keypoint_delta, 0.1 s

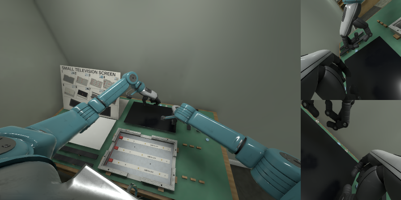R 136 534 392, -3 100 4, 15 -4 99, 11, tips 18 28 107, 17 66 108, 7 43 74. L 8 502 472, 6 100 0, -100 6 1, 11, tips 18 -28 106, 18 -66 108, 6 -43 74. Base. Head 25 44. Camera 597, 0 69 72, 100 0 0

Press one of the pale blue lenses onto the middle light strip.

R544512527506501498507499507t500500500i500500500m500500500 L500500500505500500496500500t500500500i500501500m500500500 B500500500
